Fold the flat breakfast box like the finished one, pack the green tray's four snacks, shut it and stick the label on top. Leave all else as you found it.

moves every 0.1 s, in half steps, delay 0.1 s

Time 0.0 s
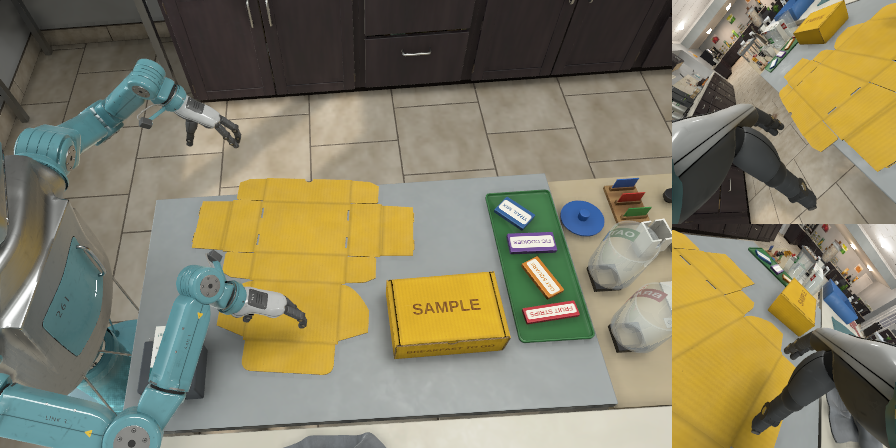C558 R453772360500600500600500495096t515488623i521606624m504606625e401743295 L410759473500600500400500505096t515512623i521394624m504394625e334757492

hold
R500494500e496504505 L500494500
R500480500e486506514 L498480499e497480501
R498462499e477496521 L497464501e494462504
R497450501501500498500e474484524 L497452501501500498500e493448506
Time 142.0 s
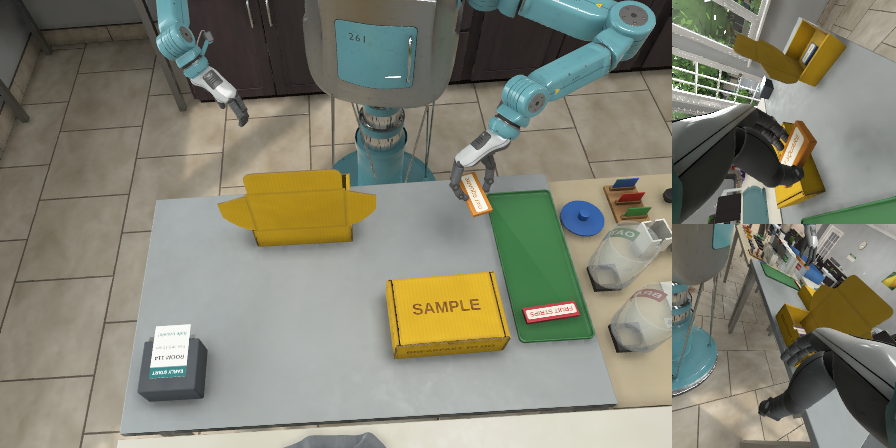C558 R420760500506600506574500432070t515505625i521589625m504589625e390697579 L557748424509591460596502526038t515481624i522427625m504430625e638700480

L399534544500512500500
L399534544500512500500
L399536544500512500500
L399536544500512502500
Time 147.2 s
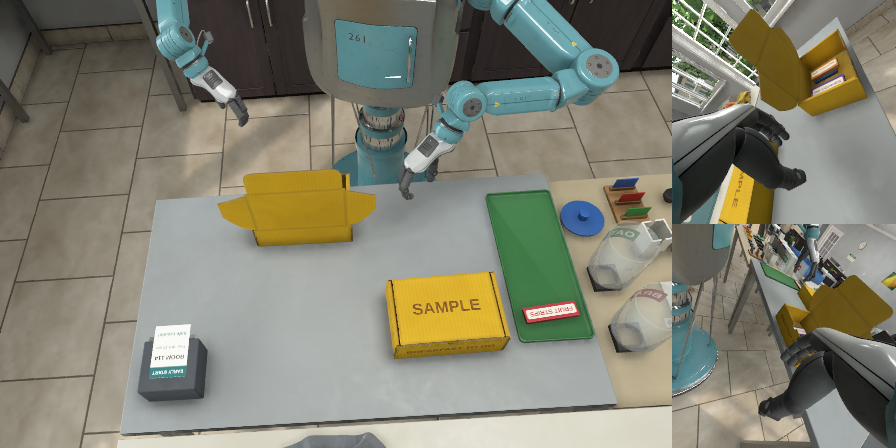C558 R420760499506600506573500432070t515505625i521589625m504589625e390697580 L540754431505599491578502563051t516487625i521420625m504420626e628710471

L598464454500456498500
L593468450500456500500
L589478440500458500500
L582488429500462498500e513480511
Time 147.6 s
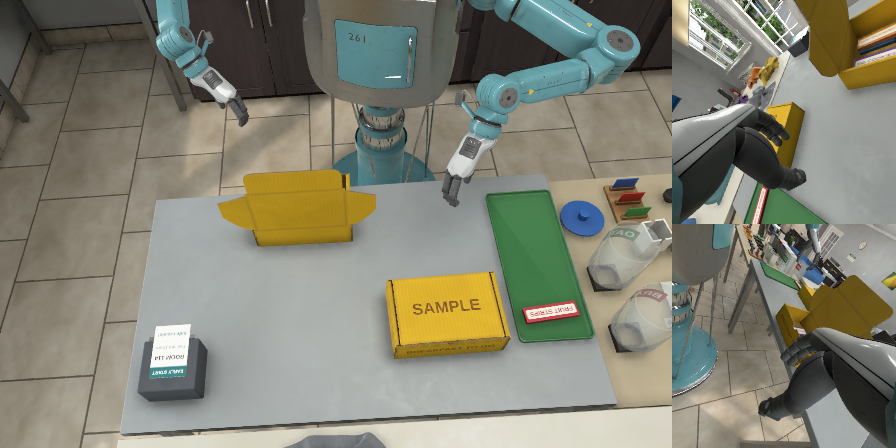C558 R420760500506600506573500432070t515505625i521589625m504589625e390697580 L558748423507599493557502582051t516487625i521420625m504420626e635705477

L574496419500464498500
L568500412500466500500
L567504410500468500500
L569504410500468498500
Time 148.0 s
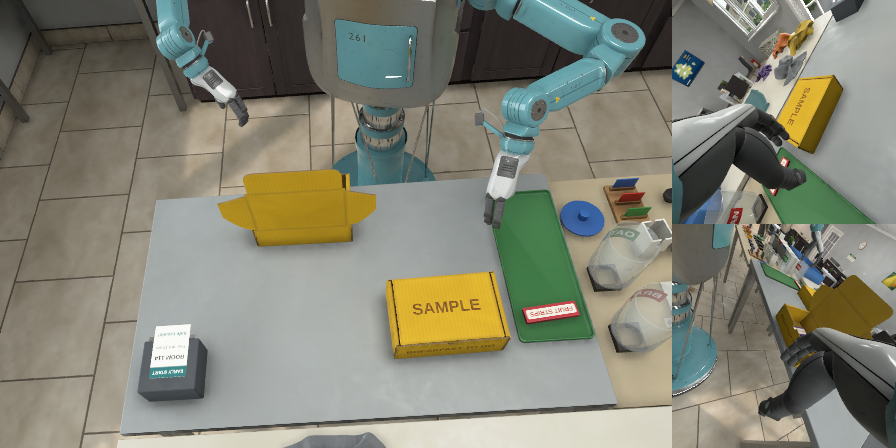C558 R420760500506600506573500432070t515505625i521589625m504589625e390697579 L574746406509599495533502594051t516487625i521420625m504420626e635703477

L567504410500466498500
L567504408498466499500
L567504408498466499500
L567504408498468499500
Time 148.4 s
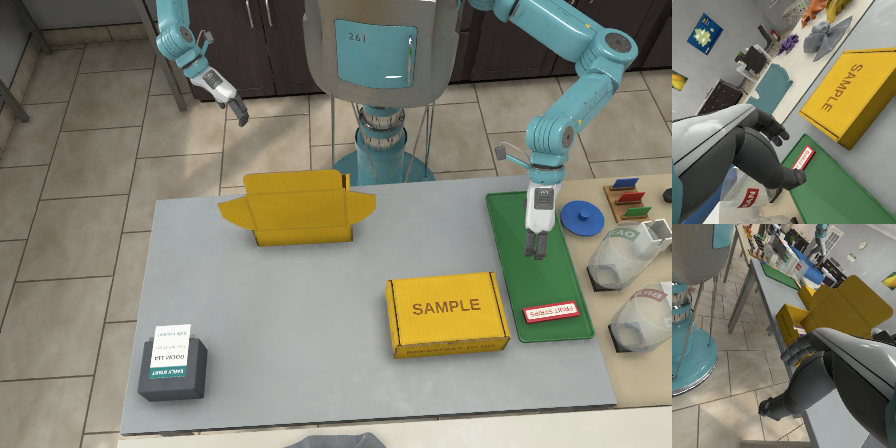C558 R420760499506600506574500432070t515505625i521589625m504589625e390697579 L589747388510599498509501600051t516487625i521420625m504420626e630705471

L567504408498468499500
L551504429498474499500
L524500464
L506498490
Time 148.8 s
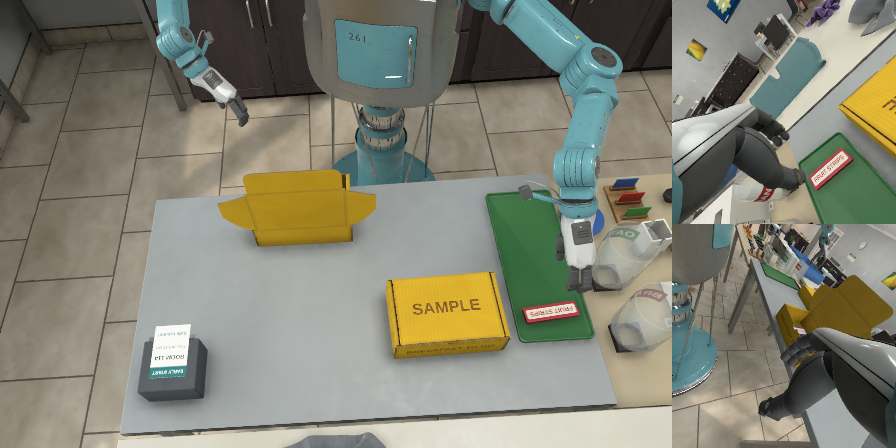C558 R420760499506600506573500432070t515505625i521589625m504589625e390697579 L603748369510599500486501599051t516487625i521420625m504420626e619705462

L500500500
L498502500500500500500
hold
L500504498
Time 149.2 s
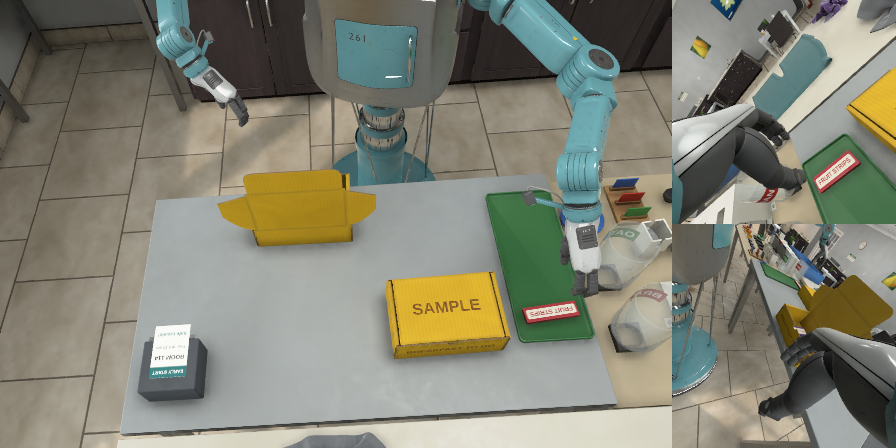C558 R420760499506600506573500432070t515505625i521589625m504589625e390697579 L603748369511599500486502599051t516487625i521420625m504420626e619705462

L502530500e500504500
L502562500
L503578497
L501580498
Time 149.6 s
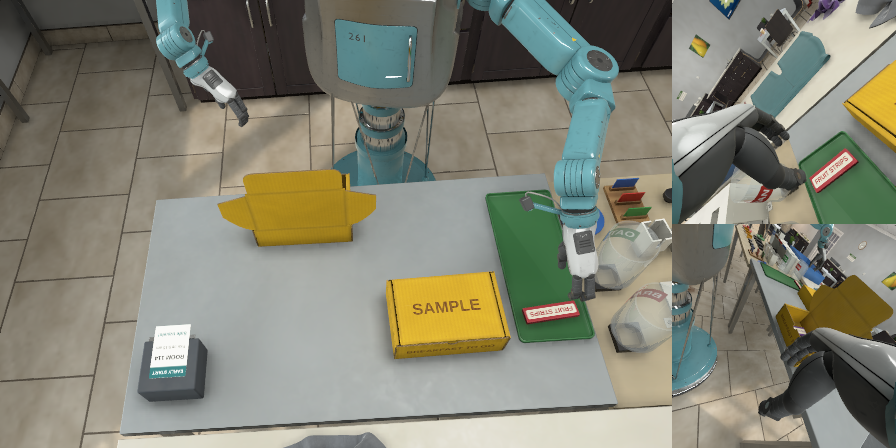C558 R420760500506600506573500432070t515505625i521589625m504589625e390697579 L603756369511599500486502599051t516487625i521420625m504420626e618709462

L503578497
L504580499
L503580497
L501578498
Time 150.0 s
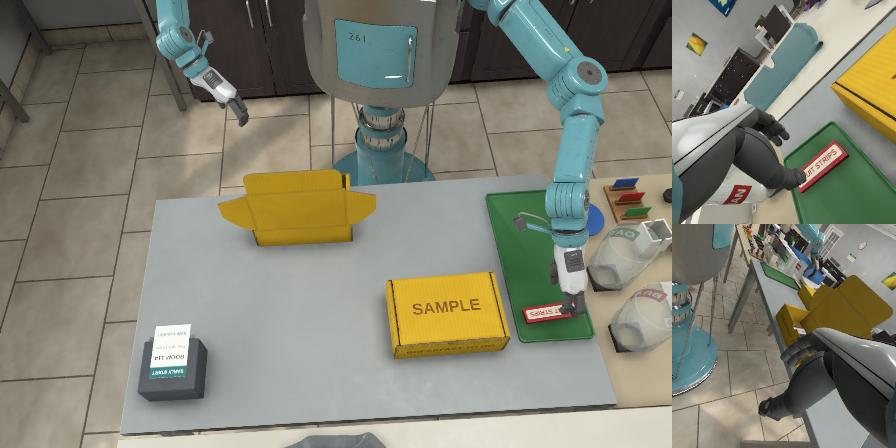C558 R420760500506600506574500432070t515505625i521589625m504589625e390697579 L604771368511599500486502599051t516487625i521420625m504420626e616713462

L501570498
L502562500
L502550500
L500536500
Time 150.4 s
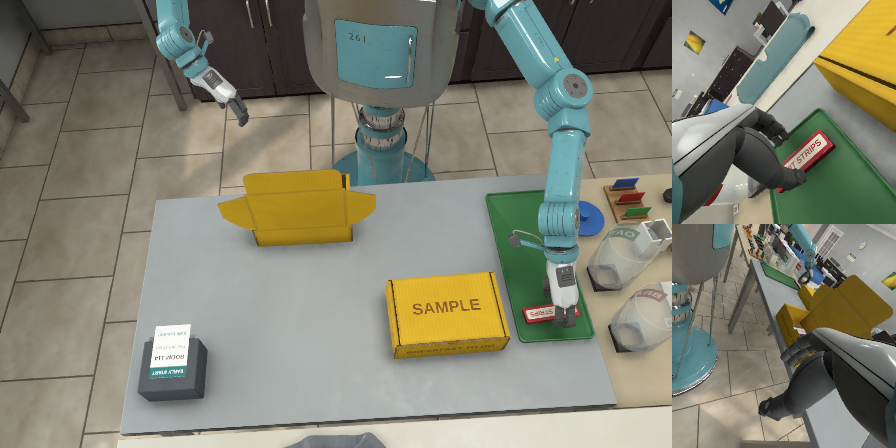C558 R420760499506600506573500432070t515505625i521589625m504589625e390697579 L604786368510599500486501599051t516487625i521420625m504420626e610720461

L500520500
hold
hold
Lt500497500i500503500m500503500
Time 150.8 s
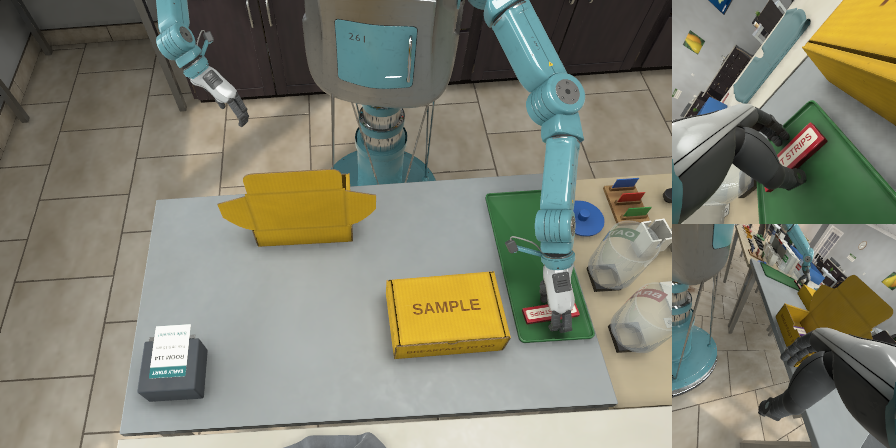C558 R420760500506600506573500432070t515505625i521589625m504589625e390697579 L604791368511599500486502599051t516487625i521420625m504420626e607722461

Lt500495500i500505500m500505500
Lm500505500
Lt499495500i500505500m500505500
Lt499496500i500505500m500505500
Lt500496500i500505500m500506500
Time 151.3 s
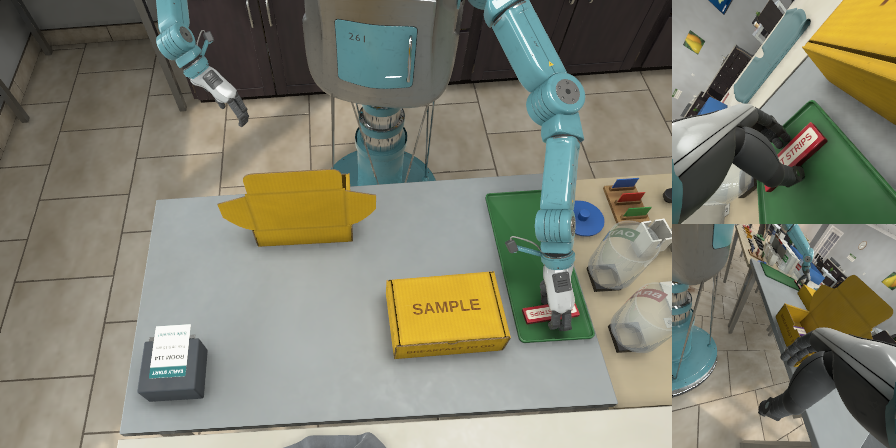C558 R420760499506600506573500432070t515505625i521589625m504589625e390697579 L605791368511599500486502599041t515482625i521425625m504425626e608722461

Lt500495500i500505500m500506500
Lt500495500i500505500m500506500
Lt500498500i500501500m500501500
Lt500494499i499502500m500502499
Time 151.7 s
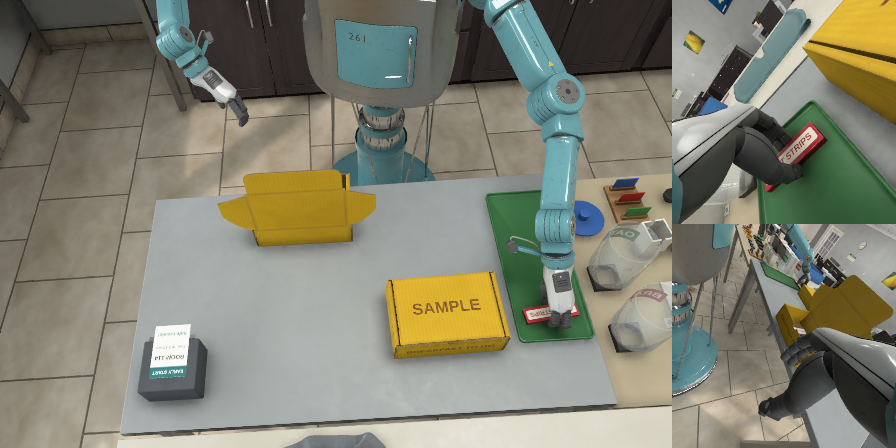C558 R420760499506600506573500432070t515505625i521589625m504589625e390697579 L605791368511599500486502599032t515479625i522431626m504431626e608722461

Lt501490498i499504499
Lt501488497i500507498m500504498
L500496500
L500476500t500488497i500508498m500506498
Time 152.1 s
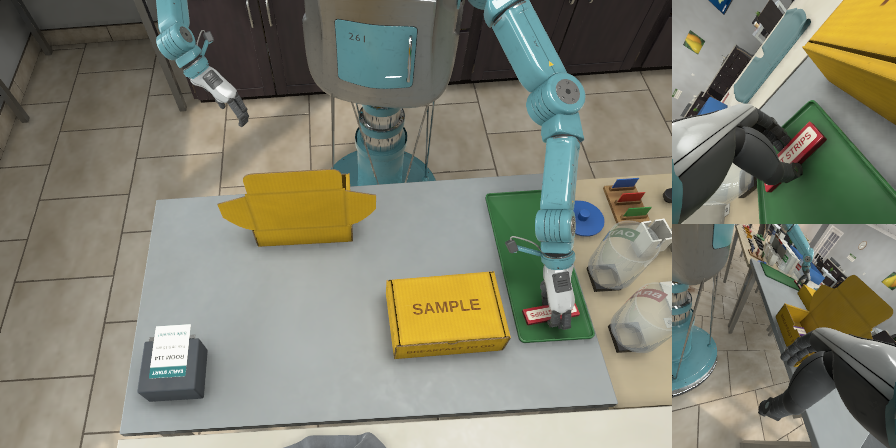C558 R420760499506600506574500432070t515505625i521589625m504589625e390697579 L605791368511599500486502599031t515477624i521431625m504431625e608722461

L500450500e527474502
L500424500
L500408500
L498400500
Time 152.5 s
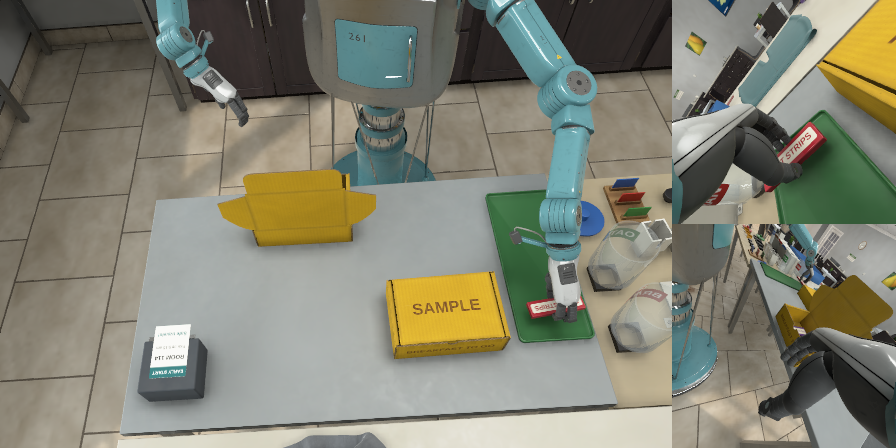C558 R420760499506600506573500432070t515505625i521589625m504589625e390697579 L605779368511599500486502599031t515477624i521431625m504431625e612717461

L500398500
L500398498
L500406498
L500440500
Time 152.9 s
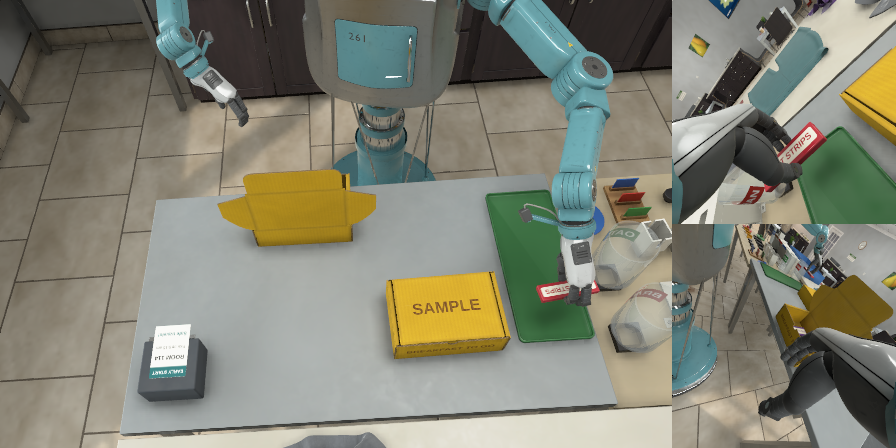C558 R420760500506600506573500432070t515505625i521589625m504589625e390697579 L604756368511599500486502599031t515477624i521431625m504431625e618708462

L500478500
hold
L500500500
hold
hold
